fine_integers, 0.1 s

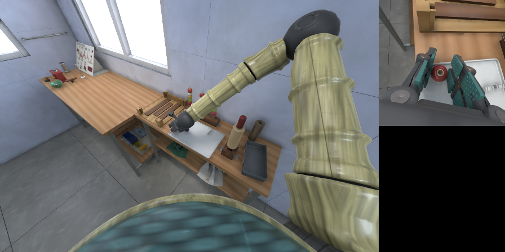R 707 32 49, 57 30 -76, 47 -88 0, 31. Head -6 46. Camera 131 -9 641, 69 -7 -72, -10 -99 0
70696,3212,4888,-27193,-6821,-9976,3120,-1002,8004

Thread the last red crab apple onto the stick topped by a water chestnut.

70764,2676,7966,-27207,-6831,-9970,2712,-996,8004
